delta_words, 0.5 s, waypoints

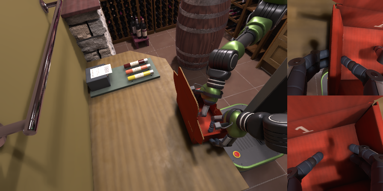R 162 569 352, -35 93 5, 0 -5 100, 53, tips 0 -33 144, 12 36 146, -12 37 145. L 203 561 219, -35 93 5, -12 -10 99, 21, tips 0 19 144, 12 -19 146, -12 -19 145. Base. Camera 1410, -10 78 61, 99 12 0

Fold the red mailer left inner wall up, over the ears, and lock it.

R right 2 down 11 away 2 tipright 1 open 5t500495501i500500500m500499501 L left 1 up 1 near 5 tipaway 6 cw 2 tipleft 1 close 17t500486495i500513496m500512497
